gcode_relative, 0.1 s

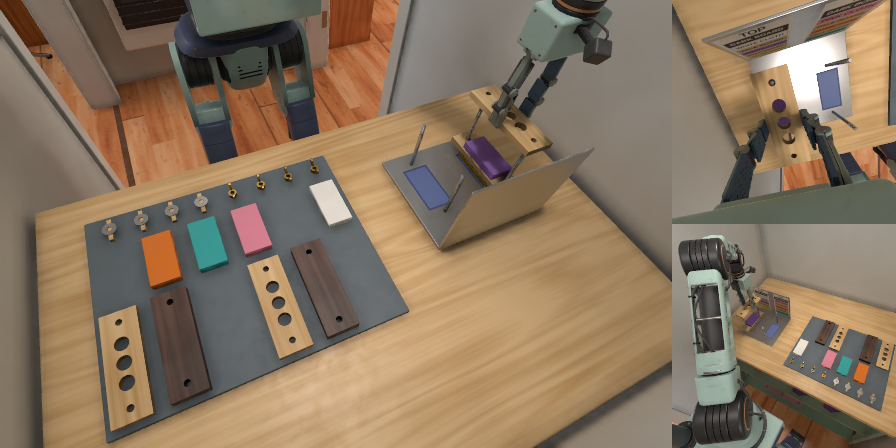R 523 361 172, 0 -1 -100, -1 -100 1, 55. Base. Camera 862 -169 605, -47 26 -84, 41 91 5

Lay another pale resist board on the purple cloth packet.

G91 G1 X-0.2 Y0.7 Z-4.5 A0.0 B0.0 C0.0 S44.3
